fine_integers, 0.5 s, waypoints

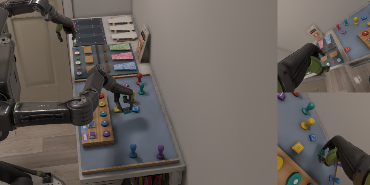R 561 -12 875, 10 -36 -93, 98 21 2, 16, tips 15 24 124, 15 66 125, 7 45 63, -10 42 57, -22 42 51. L 323 384 1028, 0 -1 -100, -99 -13 0, 26, tips 15 -18 125, 15 -76 126, 6 -43 74, -10 -40 66, -22 -39 59. Base. Camera 368 -1354 2046, 14 77 -62, 98 -17 1
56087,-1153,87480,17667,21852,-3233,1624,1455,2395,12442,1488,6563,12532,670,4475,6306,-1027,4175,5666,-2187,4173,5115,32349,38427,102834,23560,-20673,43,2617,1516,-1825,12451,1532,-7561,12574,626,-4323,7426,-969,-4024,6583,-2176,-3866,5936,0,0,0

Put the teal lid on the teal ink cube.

44494,246,88783,19438,20645,-3672,136,1561,3903,12135,1700,5166,12147,668,4477,6343,-1025,4272,5568,-2148,4167,5109,32355,38439,102888,23582,-20683,51,2647,1520,-1756,12446,1533,-7538,12572,625,-4328,7441,-978,-4007,6546,-2159,-3867,5940,-9,-4,1
